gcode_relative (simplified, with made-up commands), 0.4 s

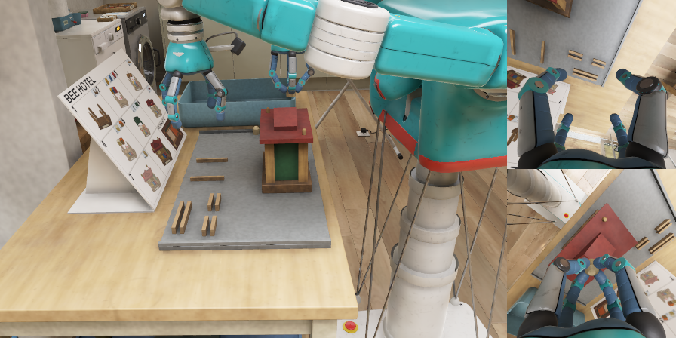R 362 8 224, 2 8 -100, 99 -11 1, 13, tips 0 -12 122, 13 0 122, 0 14 122, -14 0 122. L 563 180 244, -1 0 -100, -84 55 0, 92, tips 0 52 123, 53 0 123, 0 -52 123, -53 0 123. Base. Camera 514 966 515, -6 -89 -45, -100 9 -4

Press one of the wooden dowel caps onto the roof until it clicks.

T1 G91 G1 X-14.4 Y59.0 Z-24.5 A0.0 B0.0 C0.0 S0.0
T2 G91 G1 X0.0 Y0.0 Z0.0 A0.0 B0.0 C0.0 S91.8
